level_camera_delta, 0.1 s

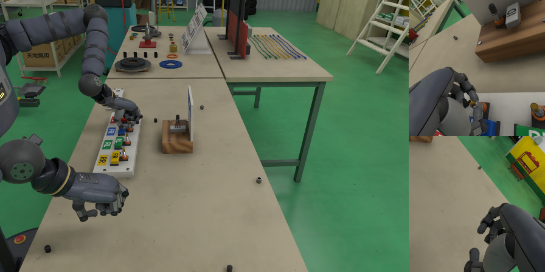R -196 497 473, 6 100 3, 87 -6 48, 15, tips 17 26 106, 17 68 108, 7 44 74, -10 40 66, -21 39 59. L -256 581 990, 4 100 4, -78 6 -62, 3, tips 18 -33 106, 19 -59 107, 7 -44 71, -10 -40 63, -21 -39 56. Base. Camera 621, 2 52 85, 100 -3 0

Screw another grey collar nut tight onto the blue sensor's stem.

R500500500500500500499t500499501i500500500m500500500r500500500l500500500 L501500500499555500497t500491496i501509496m500500498r500500498l501499498 B500500500
